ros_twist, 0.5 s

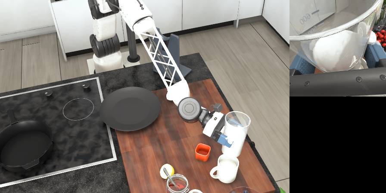R 1100 355 235, 71 67 -20, 70 -70 13, 83. Camera 1868 -101 1283, -71 12 -69, 23 97 -7

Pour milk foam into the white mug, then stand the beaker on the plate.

twist: {linear: {x: -0.056, y: -0.021, z: 0.018}, angular: {x: -0.45, y: -0.44, z: -0.02}}
gripper: {position: 0.064}
